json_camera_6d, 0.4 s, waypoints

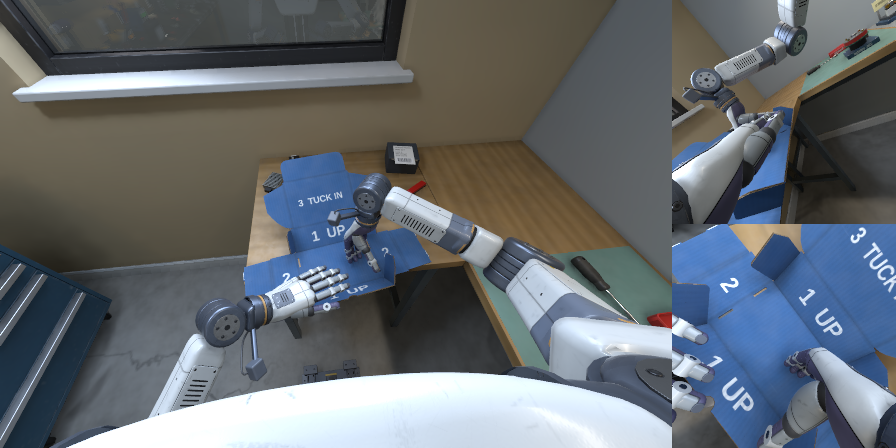R 74 109 665, 28 93 23, -47 -8 88, 96, tips 15 -12 123, 21 105 124, 4 101 126, -13 101 123, -27 101 104. L -50 205 580, 33 44 83, -79 61 0, 30, tips 56 -104 74, 27 -144 96, 5 -154 102, -18 -144 98, -40 -123 85. Base. Head -7 52. Camera 1502, 0 -62 -79
{"right": {"position": [0.074, 0.109, 0.665], "rotation": [-0.837, 0.352, -0.419, -0.472, -0.077, 0.878], "gripper": 0.096, "thumb": [0.015, -0.012, 0.123], "index": [0.021, 0.105, 0.124], "middle": [0.004, 0.101, 0.126], "ring": [-0.013, 0.101, 0.123], "little": [-0.027, 0.101, 0.104]}, "left": {"position": [-0.050, 0.205, 0.580], "rotation": [0.507, 0.662, -0.551, -0.794, 0.608, 0.000], "gripper": 0.030, "thumb": [0.056, -0.104, 0.074], "index": [0.027, -0.144, 0.096], "middle": [0.005, -0.154, 0.102], "ring": [-0.018, -0.144, 0.098], "little": [-0.040, -0.123, 0.085]}, "base": [0.000, 0.000, 0.000], "head": [-0.117, 0.909]}

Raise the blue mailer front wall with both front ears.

{"right": {"position": [0.075, 0.117, 0.672], "rotation": [-0.834, 0.342, -0.433, -0.473, -0.039, 0.880], "gripper": 0.096, "thumb": [0.014, -0.011, 0.123], "index": [0.021, 0.103, 0.125], "middle": [0.003, 0.122, 0.122], "ring": [-0.011, 0.123, 0.115], "little": [-0.028, 0.104, 0.102]}, "left": {"position": [-0.026, 0.290, 0.561], "rotation": [0.668, 0.587, -0.457, -0.699, 0.705, -0.116], "gripper": 0.030, "thumb": [0.056, -0.104, 0.074], "index": [0.027, -0.144, 0.097], "middle": [0.004, -0.153, 0.102], "ring": [-0.018, -0.144, 0.098], "little": [-0.039, -0.122, 0.086]}, "base": [0.000, 0.000, 0.000], "head": [-0.122, 0.899]}
